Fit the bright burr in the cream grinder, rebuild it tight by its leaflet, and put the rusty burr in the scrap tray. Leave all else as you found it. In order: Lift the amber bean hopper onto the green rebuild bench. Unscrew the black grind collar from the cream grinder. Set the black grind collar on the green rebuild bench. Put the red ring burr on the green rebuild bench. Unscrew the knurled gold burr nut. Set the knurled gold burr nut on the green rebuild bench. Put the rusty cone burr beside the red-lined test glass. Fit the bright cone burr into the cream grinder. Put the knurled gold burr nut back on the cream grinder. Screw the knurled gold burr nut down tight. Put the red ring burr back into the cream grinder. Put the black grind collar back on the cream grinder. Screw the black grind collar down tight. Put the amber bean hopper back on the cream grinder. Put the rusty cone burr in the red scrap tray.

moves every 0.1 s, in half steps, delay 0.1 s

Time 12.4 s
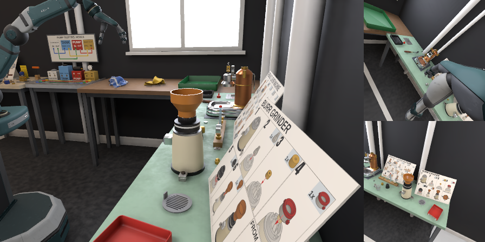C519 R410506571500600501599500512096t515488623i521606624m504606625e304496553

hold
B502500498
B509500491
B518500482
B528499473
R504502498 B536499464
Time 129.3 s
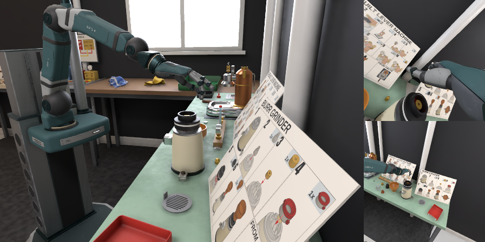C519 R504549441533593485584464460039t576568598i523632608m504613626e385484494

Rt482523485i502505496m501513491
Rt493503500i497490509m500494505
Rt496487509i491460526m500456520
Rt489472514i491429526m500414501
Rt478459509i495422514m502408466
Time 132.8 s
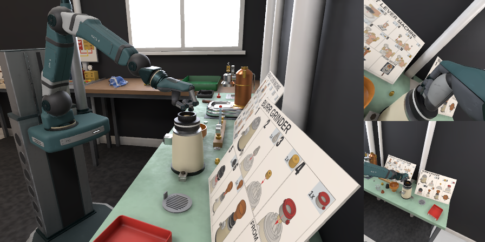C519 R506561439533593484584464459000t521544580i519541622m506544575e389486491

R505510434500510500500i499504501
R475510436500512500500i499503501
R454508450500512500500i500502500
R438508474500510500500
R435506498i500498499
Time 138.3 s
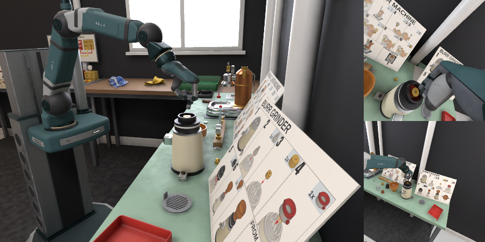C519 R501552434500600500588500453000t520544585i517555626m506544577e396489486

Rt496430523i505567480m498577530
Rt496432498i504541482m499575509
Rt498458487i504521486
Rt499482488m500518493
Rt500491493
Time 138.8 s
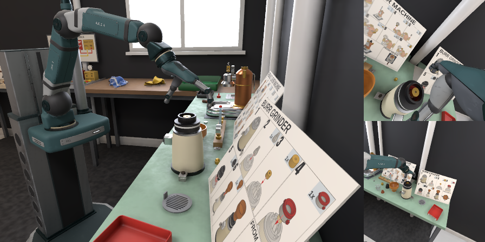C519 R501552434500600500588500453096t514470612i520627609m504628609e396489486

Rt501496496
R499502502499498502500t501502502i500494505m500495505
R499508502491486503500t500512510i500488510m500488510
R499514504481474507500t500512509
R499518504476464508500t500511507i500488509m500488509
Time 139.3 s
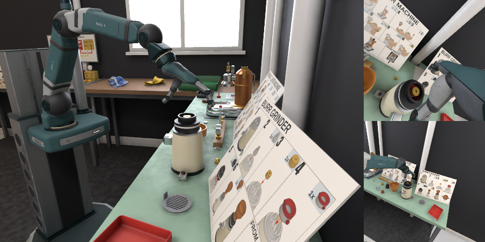C519 R501553434499600496591499458096t515470613i521622614m504623615e396489486

R498522506475462510500t500506503i500487508m500488508
R498530503481472507500t500504502i500487507m500488507
R499534502491486503500t500503502i500487506m500487504
R500524500t500504503i500488503m500487502
R500508500500498500500t500507504i500491502m500489501
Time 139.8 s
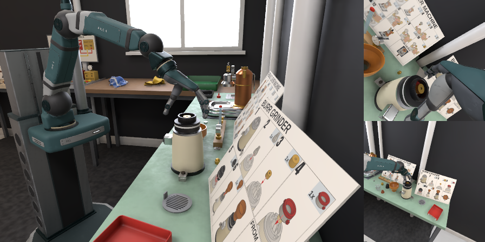C519 R500560435496598479598500480096t515480619i521604625m504604625e397489487

R500500500t500508504i500488500m500488500
R500500500500500500500t500513504i500490500m500489500
Rt500512503i500497500m500496500
Rt500510501i500497500m500496500
Rt500512500
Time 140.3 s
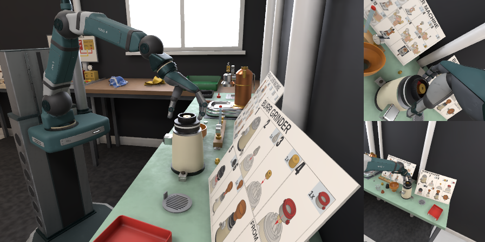C519 R500561435496598479598500481080t515495625i521590626m504590626e397489487

Rt500501500i500500499m500499500
Rt500505501i500496500m500497500
Rt500504500i500496500m500495500
Rt500502499i500495500
Rt500500499i500496500m500495500
Rt500502500i500495500m500495500
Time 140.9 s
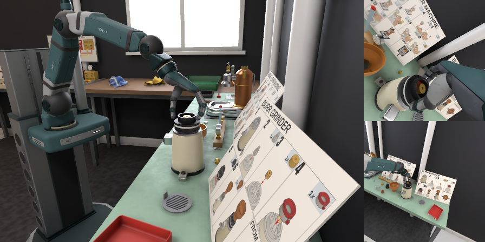C519 R500561435496598479598500481065t515504625i521584625m504584625e397489487

Rt500505500i500495500m500498500
Ri500501500m500501500
Rt500504500i500501500m500501500
Rt500505500
Rt500505500
Rt500505500
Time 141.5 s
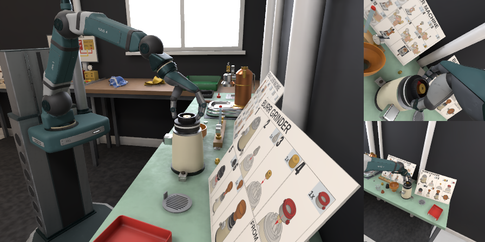C519 R500561435496598479598500481059t515509625i521583626m504583626e397489487

Rt500504500
Rt500504500
Rt500504500
Rt500511499i500492500m500495499
Rt501525495i500482498m500490498
Rt503538489i499474495m500485497
R500498500504506498500
R499498497514518497500t503539487i499473494m501484496
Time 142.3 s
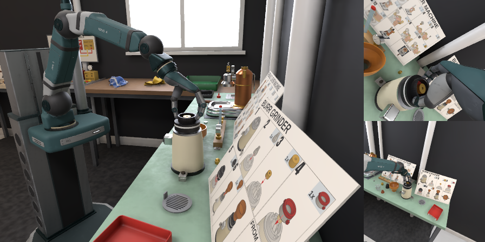C519 R500561435496598479598500481050t515516624i522581626m504582625e397489487

R500498493523532494500
R500498493528542490500t506539487
R497498491530548486500i498475494m500485497
R497498491530550484500
R495498490528548483500t511540487
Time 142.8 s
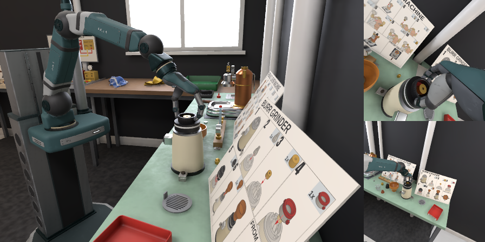C519 R501561435500600499589500454049t510516624i523579626m505581625e397490486

R494498491525542480500
R494498491518532483500t516539487
R494498491510518492500
R494498491504508498500t521539488i496475494m500483497
hold
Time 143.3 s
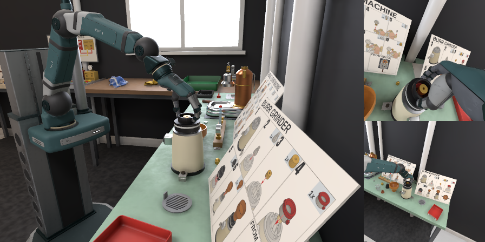C519 R501560435514598515572500430049t505517623i524579626m505582625e395489486

Rt522539487m499483497
Rt513523496i497486498m499490499
Rt500502500i500499500m500499500
Rt499498500i500502500m500502500
Rt499496500i500504500m501504500
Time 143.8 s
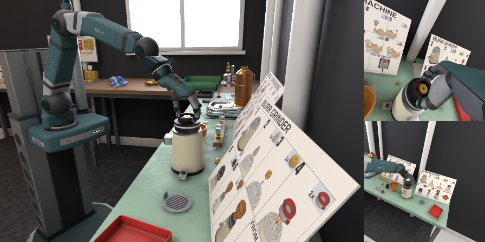C519 R501560435514598515572500430050t506517623i525580626m504583625e395489486

R496498492501504498500t502488500i499508500m500509500
Rt507476499i498521499m500520500
Rt508472498i498528495m500527495
Rt507473493i498527491m500525491
Rt504483494i498515493m500516493
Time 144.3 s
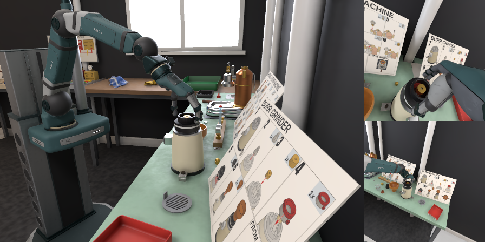C519 R500560434515598515570500429093t510494623i523601625m505603625e395489486

Rm499505498
Rt501497498
hold
Rt501500500
hold
R500492500
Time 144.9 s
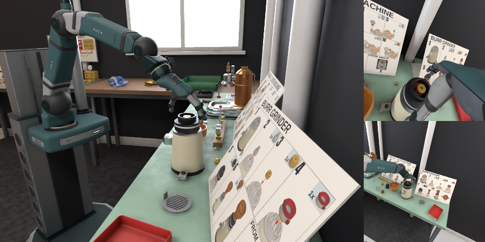C519 R500560434515598515570500429096t515478617i521616618m504616619e395489486

R500476500
R503462514499494502500
R507462540495484504500
R514468569491474506500
R518478593487464508500
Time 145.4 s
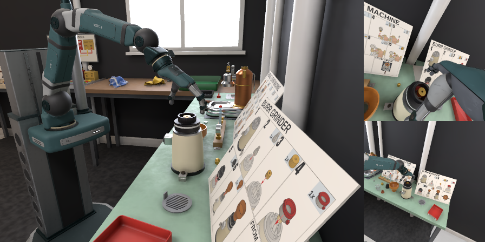C519 R501553439512598514575500434096t515478618i521616618m504616619e394488488

R522488605486458510500
R525492612486456507500
R523502611486458507500
R520524604487460506500
R517552583490468505500
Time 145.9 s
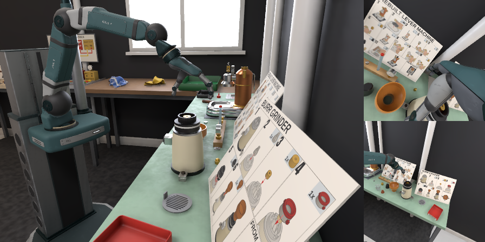C519 R506552464502600503594499466096t515478618i521616618m504616619e393487494

R510582550495482504500
R505590522
R502578508
R501552506
R501526503
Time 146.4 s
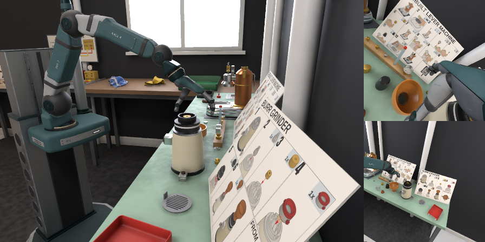C519 R508570473499600500597501477096t515478618i521616618m504616619e398488496

R500510500
hold
hold
hold
R497520501
R496542499
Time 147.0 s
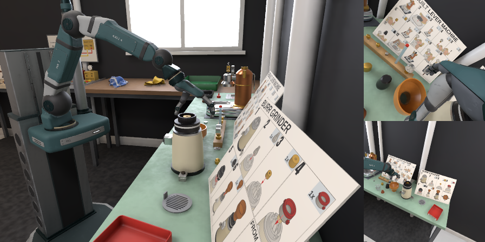C519 R508573473500600500597500477096t515478618i521616618m504616619e399489495

R497554498
R497552498
R498546499
R500538500
R500522500
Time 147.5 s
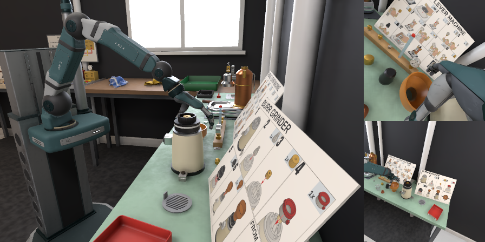C519 R507584473500600500597500477096t515478618i521616618m504616619e403491494

hold
hold
R500500500
Rt500505502i500495503m500495503
hold
Rt500504502i500495503m500495503
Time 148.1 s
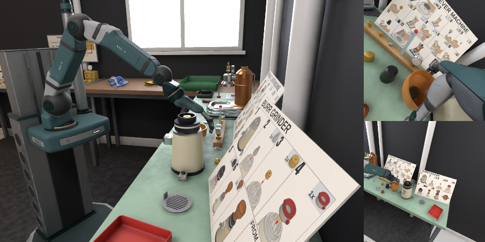C519 R507587473500600500597500477096t515478618i521615619m504615620e404492494

Ri500495503m500495503
Rt500501501i500495503m500496503
Ri500495503m500495503
Rt500504502m500495501
Rt500504502i500499500m500494500
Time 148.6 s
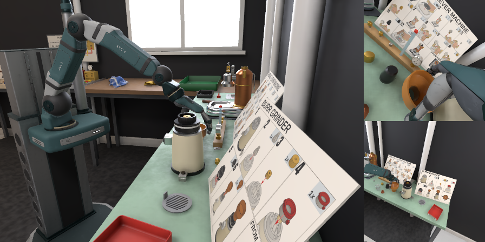C519 R507587473500600500597500477096t515483620i521608623m504608625e404492494

Rt500504503
Rt500502501i500502499m500495500
Rt500500499m500495500
Rm500495500
Rm500495500
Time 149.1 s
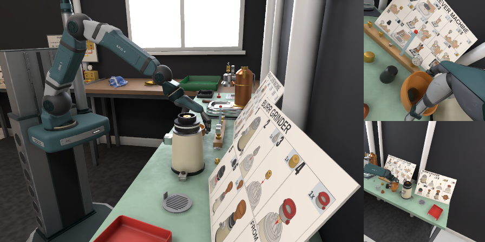C519 R507587473500600500597500477096t515482620i521606624m504600625e404491494

Rt500510505i500497501m500499500
Rt500518507i500493502m500498500
Rt500523508i500490503m500495501
R500500500t500524507i500489503m500493501
R500490500t500522506
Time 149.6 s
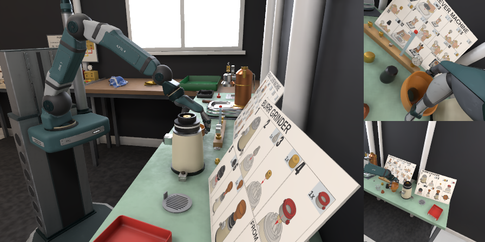C519 R507587473499600500597501477096t515484622i521603625m504598625e404491494

R500472500m500493500
R500440500t500520505m500492500
R500416500
R501398498
R501390498
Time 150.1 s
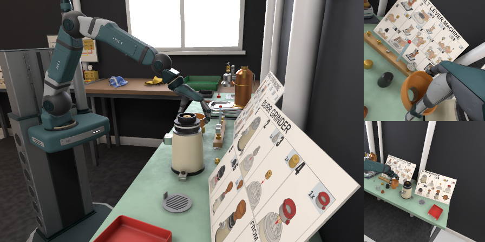C519 R507574473500600500597500477096t515486623i522603625m504599626e400489495

R499386494
R497386491500502500500
R497390479500504500500
R496396466500506500500t500517504i499489503m500491500
R491414441500512500500
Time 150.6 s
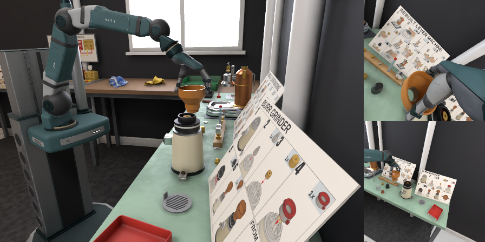C519 R507545470500600500597500475096t515487623i522603625m504599626e393486496

R485436416500516500500
R483462398500520500500
R481484390500520500500
R481496390500520500500
R481502397500518500500
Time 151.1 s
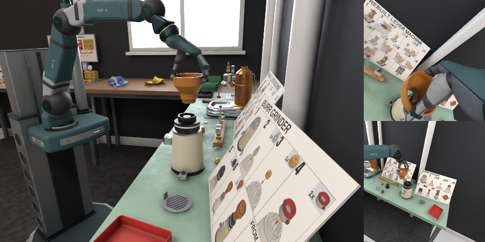C519 R503533448500600500592500460096t515485622i521603625m504598625e394487491

R486518424500512500500
R489530455498506499500
R493524481498502499500
hold
R499500497
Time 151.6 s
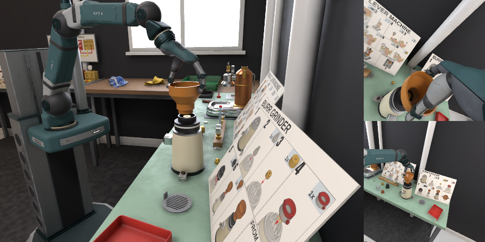C519 R501538435500600500588500453096t515485622i521603625m504598625e395489487

hold
hold
R504506498
R508512496
R507518497
R501520498
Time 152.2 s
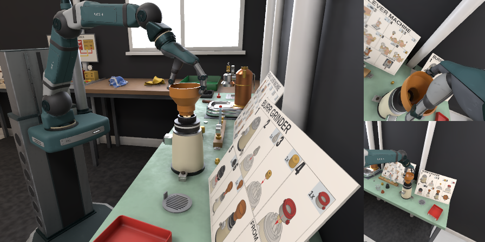C519 R501539434500600500588500453096t515485622i521603625m504598625e396489486

R498520499
R500518500
R500510500t500517504m501493500
hold
hold
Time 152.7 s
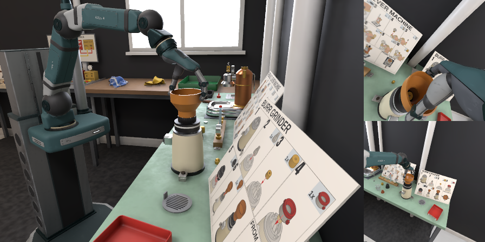C519 R502543434500600500588500453096t515485622i521602625m504598626e397489486

hold
R500502500t500512504i499493502m500495501
Rt500504501i500498500m500498500
Rt500499500i500501500m500501500
Rt500498498i500503499m500503500
Rt500496497i500505498m500506500
Rt500491494i500513492m500518494
Rt498493496i499514491
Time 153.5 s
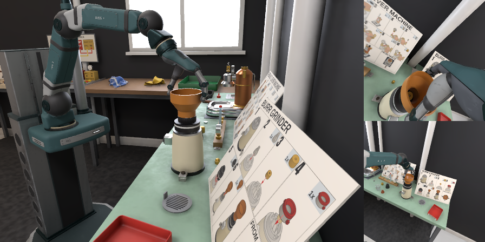C519 R502544434500600500588500453096t515481619i522606624m504602626e397489486

Rt500498499i500510493
Ri500503498
Rt502502501
hold
Ri500499501
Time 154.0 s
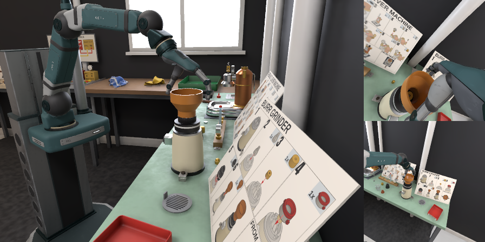C519 R502544434500600500588500453096t515478618i521616618m504617620e397489486

R500496500
R500472500
R498446503
R494434524500496500500
R490440551500492500500
R485462581500488500500
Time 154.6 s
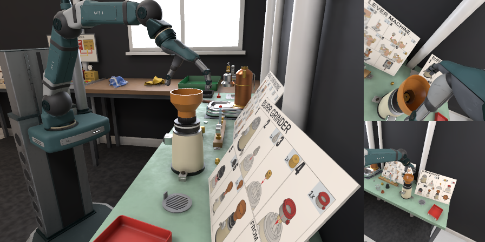C519 R501535435500600500589500454096t515478618i521616618m504617620e396489487

R482486601500484500500
R479500613502482501500
R480508614502480501500
R481526609502480501500
R483546603502482501500
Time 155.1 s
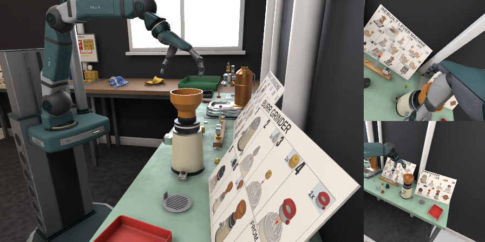C519 R497531460500600499594500466096t516478618i521616618m504617620e385484496

R486568591502484501500
R487584578500486500500
R489594572500486500500
R488594569502486501500
R489596567502488501500
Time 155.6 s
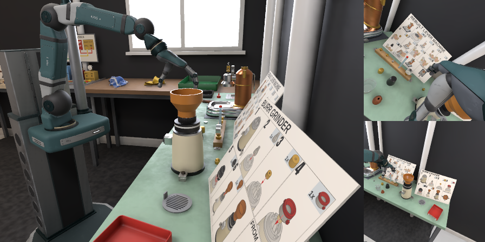C519 R493549481500600499598500481096t515477618i521616618m504617620e378482501

R490598563500488500500
R492598549500490500500
R493596536500492500500
R496584521
R498564511
